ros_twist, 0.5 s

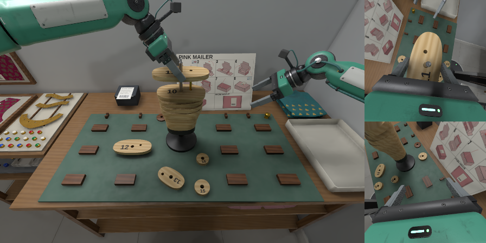R 666 -286 1029, 25 67 -70, 94 -34 1, 110. L 622 7 1153, -1 -57 -82, -100 -8 7, 83. Base. Head 0 44. Camera 138 -1 1397, 72 0 -70, 0 -100 0

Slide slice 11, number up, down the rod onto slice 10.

right_twist: {linear: {x: 0.000, y: 0.000, z: 0.000}, angular: {x: 0.00, y: 0.00, z: 0.00}}
right_gripper: {position: 0.110}
left_twist: {linear: {x: -0.001, y: -0.001, z: -0.098}, angular: {x: 0.00, y: 0.00, z: 0.00}}
left_gripper: {position: 0.073}
cmd_vel: {linear: {x: 0.000, y: 0.000}, angular: {z: 0.000}}
head: {pan: 0.00, tilt: 0.00}
